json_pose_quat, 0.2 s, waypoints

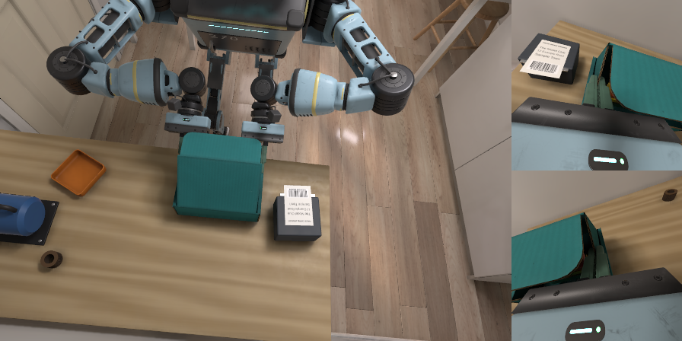R 553 -104 121, 91 -1 -40, -3 -100 -5, 2. L 552 99 122, 90 2 -43, 4 -100 3, 2. Base. Camera 894 60 888, -40 4 -92, -8 99 8
{"right": {"position": [0.553, -0.104, 0.121], "rotation": [0.010, -0.838, 0.027, -0.545], "gripper": 0.002}, "left": {"position": [0.552, 0.099, 0.122], "rotation": [0.003, 0.844, 0.026, 0.536], "gripper": 0.002}, "base": [0.000, 0.000, 0.000]}

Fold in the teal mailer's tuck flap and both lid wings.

{"right": {"position": [0.554, -0.103, 0.119], "rotation": [0.010, -0.844, 0.024, -0.535], "gripper": 0.018}, "left": {"position": [0.552, 0.098, 0.120], "rotation": [0.001, 0.851, 0.022, 0.525], "gripper": 0.000}}
